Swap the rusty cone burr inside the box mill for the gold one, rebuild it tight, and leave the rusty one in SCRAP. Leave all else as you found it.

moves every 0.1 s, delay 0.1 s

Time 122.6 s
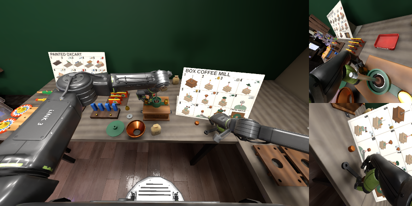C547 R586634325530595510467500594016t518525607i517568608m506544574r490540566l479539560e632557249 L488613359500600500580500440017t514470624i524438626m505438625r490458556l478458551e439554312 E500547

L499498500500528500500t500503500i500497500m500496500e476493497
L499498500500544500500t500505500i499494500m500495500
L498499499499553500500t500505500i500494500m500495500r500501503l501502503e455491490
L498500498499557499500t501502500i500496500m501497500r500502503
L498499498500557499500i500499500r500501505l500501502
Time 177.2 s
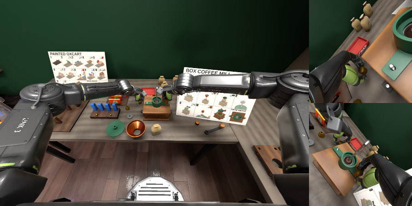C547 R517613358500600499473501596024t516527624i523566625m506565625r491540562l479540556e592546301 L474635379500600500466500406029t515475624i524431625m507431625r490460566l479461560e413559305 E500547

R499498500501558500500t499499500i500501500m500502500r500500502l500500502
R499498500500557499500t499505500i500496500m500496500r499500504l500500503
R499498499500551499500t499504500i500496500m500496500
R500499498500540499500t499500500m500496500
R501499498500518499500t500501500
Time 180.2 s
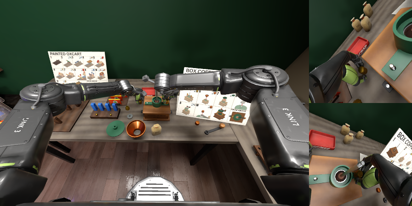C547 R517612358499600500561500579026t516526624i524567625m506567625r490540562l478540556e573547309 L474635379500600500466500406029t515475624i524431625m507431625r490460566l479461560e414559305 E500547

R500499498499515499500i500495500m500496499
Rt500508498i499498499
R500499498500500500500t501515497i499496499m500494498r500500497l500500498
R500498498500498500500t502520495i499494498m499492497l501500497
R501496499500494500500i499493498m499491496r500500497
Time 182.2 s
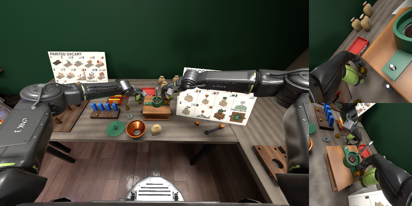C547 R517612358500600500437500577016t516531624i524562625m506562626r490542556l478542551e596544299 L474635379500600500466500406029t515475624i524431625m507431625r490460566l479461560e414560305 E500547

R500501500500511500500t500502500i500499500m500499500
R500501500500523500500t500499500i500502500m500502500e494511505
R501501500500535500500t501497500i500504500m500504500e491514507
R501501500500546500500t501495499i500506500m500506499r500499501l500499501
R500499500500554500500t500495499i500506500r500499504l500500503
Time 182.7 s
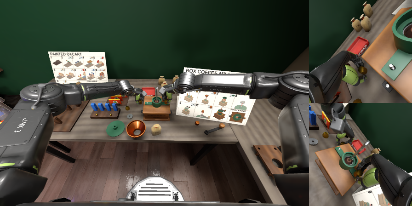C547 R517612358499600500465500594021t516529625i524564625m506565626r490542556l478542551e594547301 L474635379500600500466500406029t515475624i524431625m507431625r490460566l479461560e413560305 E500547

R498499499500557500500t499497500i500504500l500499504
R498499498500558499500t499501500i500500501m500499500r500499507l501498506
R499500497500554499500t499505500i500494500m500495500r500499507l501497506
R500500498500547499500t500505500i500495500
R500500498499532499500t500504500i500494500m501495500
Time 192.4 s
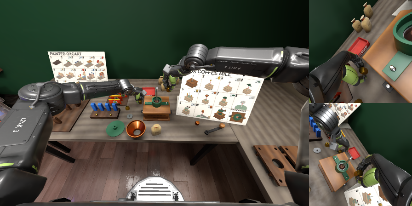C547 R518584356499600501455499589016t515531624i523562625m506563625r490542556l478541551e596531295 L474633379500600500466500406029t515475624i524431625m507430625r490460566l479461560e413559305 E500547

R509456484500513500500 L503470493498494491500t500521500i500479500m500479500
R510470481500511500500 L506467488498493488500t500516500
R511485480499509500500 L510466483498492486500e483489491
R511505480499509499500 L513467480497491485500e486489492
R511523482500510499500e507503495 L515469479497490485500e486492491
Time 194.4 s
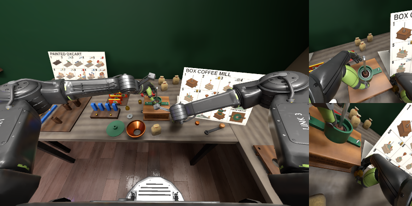C547 R529634338499600500535500593016t515531624i523562625m506563625r490542556l478541551e588549304 L501605358550587499498500400073t515498624i524409625m507409625r490460566l479461560e406554302 E500547

R500503499t500512497i499495499m500494498l500501500
R500501499t500504499i500498499m500498499
Rt500499500i500501500m500501500l500499500
Rt500497500i500503500m500503500l500499500
Rt500495500i500505500m500505500
Rt500495500i500506500m500506500r500500503l500500503
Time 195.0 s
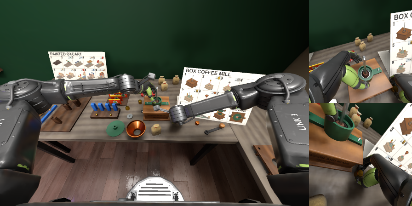C547 R529635339499600500536500593020t515529624i524563625m506565625r490542556l478540551e587550304 L501605359550587499498500400073t515498624i524409625m507409625r490460566l479461560e406554302 E500547

Rm500504500r500499504l501499503
R500499499m500501500r500498507l501499506 L501499499
L504503499
Rr500499505 L506508499
Rr500500502l500500502 L506512499
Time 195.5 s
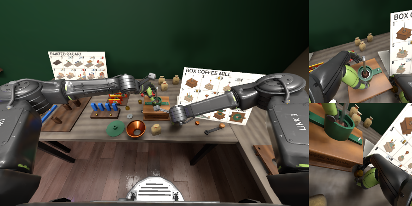C547 R529635338499600500536500593030t515524624i524569625m506569625r490540563l479539557e587550304 L501606359550587499498500400073t515498624i524409625m507409625r490460566l479461560e407554302 E500547

Rr500500502l500500502 L505513500
L502512499
L500510499t500494500i500507500m500506500
L500506499t500488500i500513500m500512500
Li500513500m500512500
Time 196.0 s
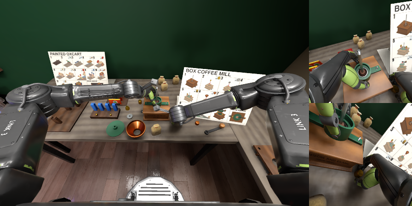C547 R529635338499600500536500593030t515524624i524569625m506569625r490540566l478539559e587550304 L503612359550587499498500400071t515497625i524411625m507410625r490460566l479461560e408559303 E500547

L500500499t499500500i500506500m500511500
Lt500495500i499501500m500500499l500500499
Lt501482498i499506499m499503498r500500497l500500497
Lt502470496i499510499m499507498l501500497
Lt502472495i499511498m500509498r500500497
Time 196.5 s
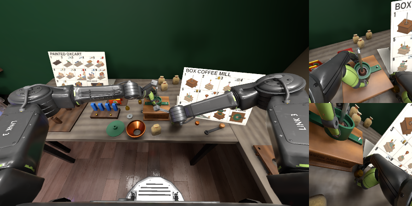C547 R529635338499600500536500593030t515524624i524569625m506569625r490540566l478539559e587550304 L503613359550587499498500400054t515489624i524420625m506420624r490460564l478461558e409560303 E500547

Lt502470494i499516498m500514498r500500497l501499498
Li499517497m500514497l501500498
Lr500500497l500500498
Lt503470494r500500497l500500498
hold
L500497499r500499497l500499498
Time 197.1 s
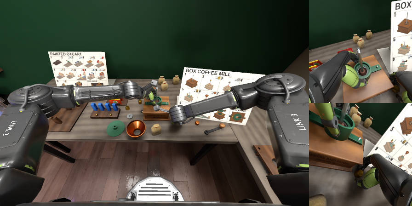C547 R529635339499600500536500593030t515524624i524569625m506569625r490540566l478539559e587550305 L503613359550587499498500400052t514488624i525421625m506421625r490460560l479460554e409560303 E500547

L500490499e501491501
L501482499500501500500
L501473499t504469494r499499499l500499498
L500469499
L500466499
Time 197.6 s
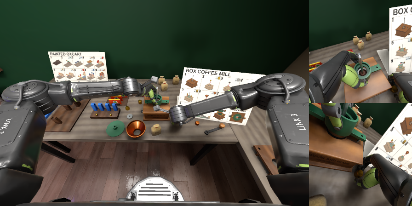C547 R529636338499600500536500593030t515524624i524569625m506569625r490540566l478539559e587551304 L503608358550587498497499400052t514488625i524421625m506421625r490459557l478459552e408555303 E500547

R500498499 L500468499i498516498r500498499
R500491499 L500469499e501482499
R500481500501500501500t500494500i500507500m500506500 L500469499
R500470500503501505500t500487500i500513500m500513500 L500468499
R500461500504501510500 L500468499
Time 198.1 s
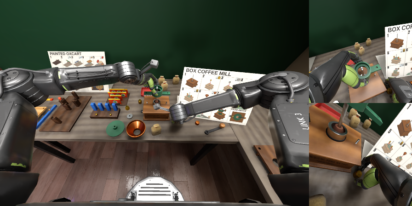C547 R529631338499600501536500593033t515523624i524571625m506570625r490540566l478539559e588548304 L503590358550587498497499400052t515488625i524421625m506421625r490457556l478458551e408545302 E500547

R498456504506502514500 L500469498
R495455509507503516500e520485485 L499470498
R488459515507503517500 L490472496
R480465521507502517500 L478474493
R473480524507502516500 L464478488
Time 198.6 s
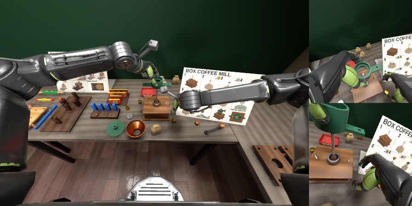C547 R525610343474596512540499592056t515511624i524582625m506582625r490540566l478539559e599541297 L501575358550587498497500400052t515488625i524421626m506421625r490457556l478458551e406539301 E500547

R468494525507503514500 L454481485e464496473
R469505520504502509500 L449484483e462500469
R473510514502500504500 L449486482e463502466
R479511510 L449488482t505469493i498516497
R486510506 L449490482
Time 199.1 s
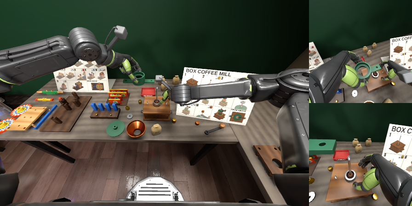C547 R509607355455587521543500590056t515511624i524582625m506582625r490540566l478539559e592546302 L478566351550587499497500400052t515488625i524421626m506421625r490457556l478458551e388537286 E500547

R493505503 L449491482
L449491482
L449492482t502470494
L449493483
L453493484
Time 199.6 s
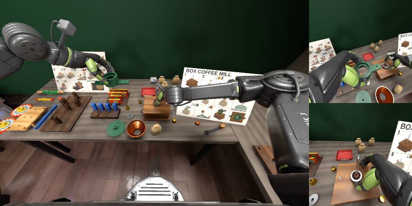C547 R505610358455587521543500590056t515511624i524582625m506582625r490540566l478539559e588548304 L450562342550587499497500400052t517488624i524420625m506421625r490457556l478458551e373544265 E500547

R501499499 L458494485
L469495489t501470494m500512498
L480497492
L491497496
hold
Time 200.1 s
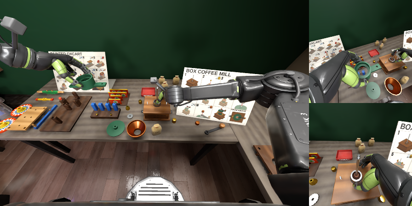C547 R506609358455587521543500590056t515511624i524582625m506582625r490540566l478539559e588548304 L429560336550587499497500400052t516488624i524420625m506420625r490457556l478458551e368548251 E500547

L501498499
hold
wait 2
L502498499
hold
hold
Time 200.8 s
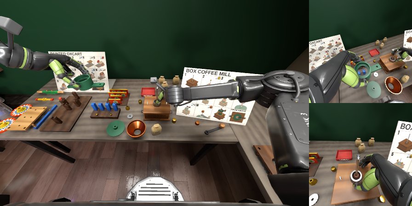C547 R505610358455587521543500590056t515511624i524582625m506582625r490540566l478539559e588548304 L429560335550587498497500400052t515488624i524420625m506420625r490457556l478458551e368548250 E500547

hold
R498505500500501501500
R496512502
R497514502 Lt501471494m500513497
R499512501t500507500i500494500m500494500
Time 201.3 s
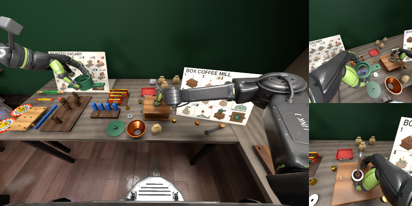C547 R504613359455587521544500590056t515511624i524582625m506582625r490540566l478539559e587550305 L429560335550587498497500400052t515488624i524420625m506420625r490457556l478458551e368548250 E500547

R501508499t500513500i500488500m500488500
Ri500488500m500488500
R501500499t500501500i500501500m500501500
R501499500500501500500t501508499i499501500m500501499r500500498l501500499
Rt502518496i499496499m500496497r500500497l501500497
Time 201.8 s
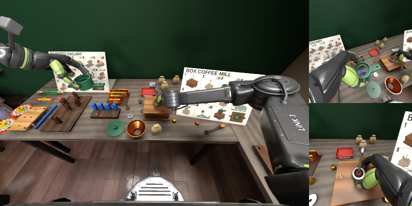C547 R504616359455587522544500590042t515517625i524574625m506574625r490540566l478539559e586552306 L429560335550587498497500400052t514488624i524420625m506420625r490457556l478458551e368548250 E500547

Rt502523494i499492498m500492497r500500497
R502499500r500500497l501500497
Rt501524494i499488498m499488498r500500497l500500498
Rr500500497l500500498
Rr500500497l500500498
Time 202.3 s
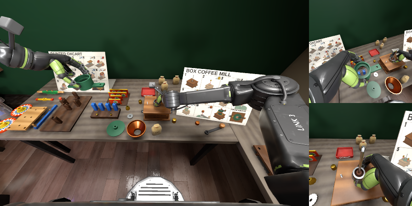C547 R504616359455587522544501590038t516520624i523573625m506573625r490540561l479539555e586553306 L429560335550587498497500400052t514488624i524420625m506420625r490457556l478458551e368548250 E500547

R502498500m500489497l500501498 Lt504471494
R501491499r500501497l500501498
R501482499
R501473499
R501470498r499501499l500501499e500480498
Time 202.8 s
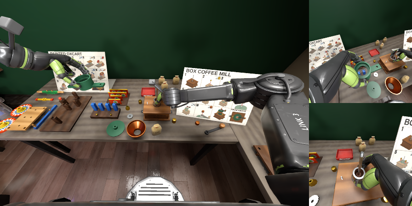C547 R504612359455587522544500590038t515520624i523573625m506573625r490541557l479540552e586551305 L429560335550587498497500400052t515488624i524420625m506420625r490457556l478458551e368548250 E500547

R501469498
R500469498
R500469499r500502499l500501499
R501469499
R502469499
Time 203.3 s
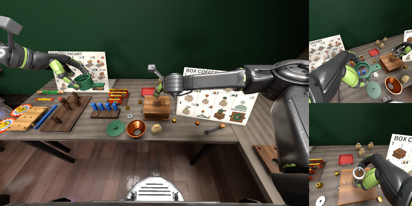C547 R504595358455587522544500590038t515520624i523573625m506573625r490542556l478542551e587541304 L429560335550587498497500400052t515488624i524420625m506420625r490457556l478458551e368548250 E500547

R501469499
R501469499
R502472498
R507479495500498500500
R514489491500497501500
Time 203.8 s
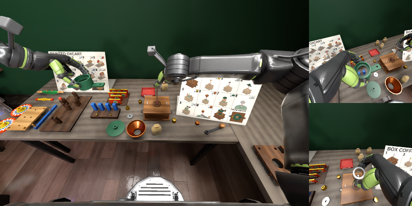C547 R504580358455587522544500590038t515520624i523573625m506573625r490543556l478542551e588533301 L429560335550587498497500400052t515488624i524420625m506420625r490457556l478458551e368548250 E500547

R523504484500495501500
R530516479500493500500
R534527476500491500500e537517478
R534533475500491500500e539519474
R533537476500491500500e537522472
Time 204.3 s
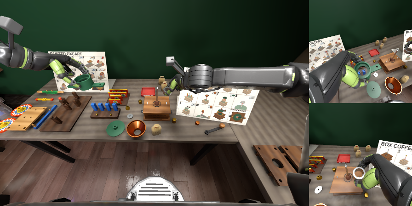C547 R518588348452586516532500595038t515520624i523573625m506573625r490543556l478542551e603537293 L429560335550587498497500400052t515488624i524420625m506420625r490457556l478458551e368548250 E500547

R532539477500490500500
R530540478500490500500
R528542479500491500500
R526544482500491500500
R523546484500491500500
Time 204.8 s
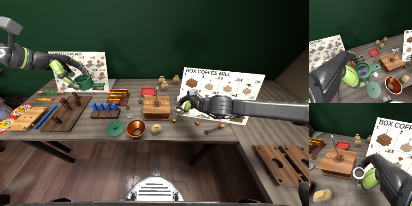C547 R534610337450586507515500599038t515520624i523573625m506573625r490543556l478542551e620550277 L428560335550587498497500400052t515488624i524420625m506420625r490457556l478458551e368548250 E500547

R517543488500491500500e508514486
R511538491500493500500
R506528496500496500500
R502520498500498500500
R500515499e498513501
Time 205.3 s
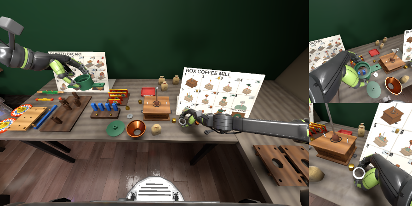C547 R540631332450586501502500600038t515520624i523573625m506573625r490543556l478542551e625559270 L428560336550587498497500400052t515488624i524420625m506420625r490457556l478458551e368548250 E500547

R500512499e499514499
R501508499500500500500e499508500
R501503499t502518496i499492498m500491497
R501501499t501506499i500497499m500497499
Rt500499500i500501500m500501500
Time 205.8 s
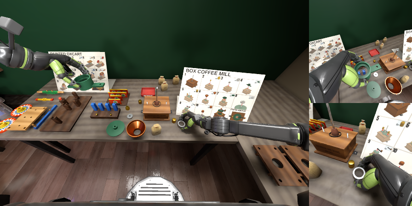C547 R540636332450586501502500600038t515520624i523573625m506573625r490543556l478542551e624563270 L428560335550587498497500400052t515488624i524420625m506420625r490457556l478458551e368548250 E500547

Rt500497500i500503500m500503500
R501499499t500496500i500505500m500505500
R501495499t500492500i500509500m500509500r500498504l501498503
R500489499t500494500i500506500m500510500r500499503l501497504
R500482499m500504500r500498507l500499504
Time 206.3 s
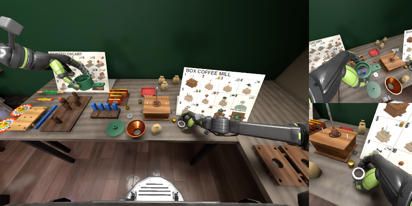C547 R541635332450586501502500600053t515513624i523581625m506581625r490542558l478541552e624563270 L429560336550587498497500400052t515488624i524420625m506420625r490457556l478458551e368548250 E500547

R500478499r500500504l500499502
R500482499r500500504l500500502
R500487499r500500502
R501493499t500501500r500500502l500500502
Rr500500502
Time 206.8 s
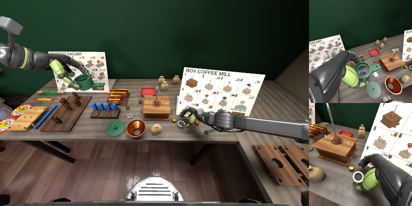C547 R540627332450586501502500600057t515511624i523582625m506583625r490541564l478540556e625559269 L428560336550587498497500400052t515488624i524420625m506420625r490457556l478458551e368548250 E500547

Rr500500502l500500502 Lt502471494
Rr500499501
hold
Rt500497501i499504501m500495499
Rt500490501i497512501m499479489
Rt500483500i494518500m499466471l501500501
Rt500481498i493518498m500468456
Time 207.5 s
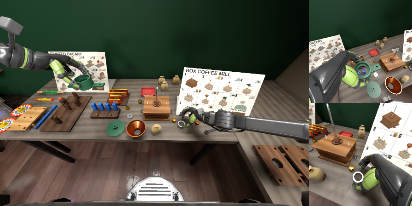C547 R540626332450586501502500600059t515508625i522587626m506575622r490540566l478540559e625559268 L429560336550587498497500400052t515488624i524420625m506420625r490457556l478458551e368548250 E500547

Rt500486498m501483462
Rm501495479l500499500
Ri499502499m500499493
hold
R500498499t500505501i499491501m500500499
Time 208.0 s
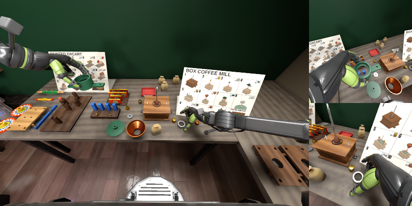C547 R540626332450586501502500600072t515488623i515605624m506544575r490540566l479539559e625559268 L429560336550587498497500400052t515488624i524420625m506420625r490457556l478458551e368548250 E500547

R497497500500503500500t500511501i500482498
R494494502500506500500t500514501i500483496
R490491503500511500500t500512497i500485486
R486488504501515500500t500511491i501488485
R483486505501517500500t501513483i502490489
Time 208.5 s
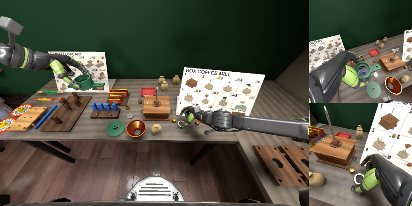C547 R538624333450587505511501599047t515502624i515584619m506544574r490540566l478539559e624560271 L429560336550587498497500400052t515488624i524420625m506420625r490457556l478458551e368548250 E500547

R482485507500518500500t501510486i501497496e478501531
R481485507500519500500t500507493i500500499
R480485507500519499500i500496499m500500499
R481486507500518499500t500502499i500499500m501500500
R481487508500518500500i500497499m501500500
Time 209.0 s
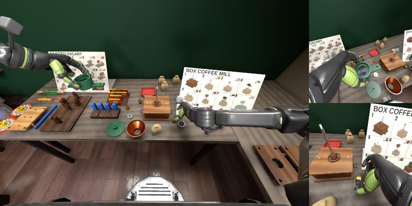C547 R527616338456587523547500588027t516517609i516574607m506544574r490540566l478539559e608561291 L429560335550587498497500400052t515488624i524420625m506420625r490457556l478458551e368548250 E500547

R481487508500519500500t500507497i501493498m500500498r500501498l501501498
R481488509500519499500t500502499i500501500m499500500r500500501l501500500
R480489510500519499500r500500501l500500501e455495527
R480490510500519500500e454486524 Le500497499
R481491511500518500500e455484519
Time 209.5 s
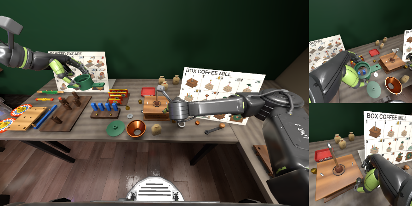C547 R517610343466587536573500569023t516521606i517573607m506543573r490540566l479539559e591561303 L429560335550587498497500400052t515488624i524420625m506420625r490457556l478458551e368548250 E500547

R482492512500517499500t500499500e457482516
R482499515500511499500e462483511
R483504518500505500500e472491507
R488505518e483497503
R493508514
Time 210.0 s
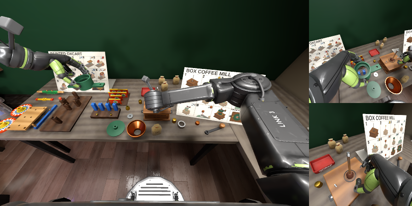C547 R507610352477587543587500549025t516519607i516574607m506544574r490540566l478539560e570554310 L429560335550587498497500400052t515488624i524420625m506420625r490457556l478458551e368548250 E500547

R497505507
hold
hold
hold
hold
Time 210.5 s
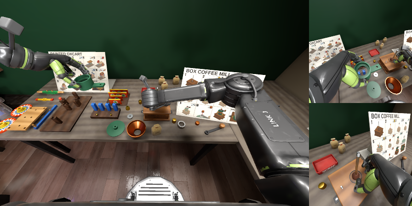C547 R505612356476587543587500549025t516519607i516574607m506544574r490540566l478539560e567554311 L429560335550587498497500400052t515488624i524420625m506420625r490457556l478458551e368548250 E500547

hold
R502500499
hold
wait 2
R499502504
R496507508
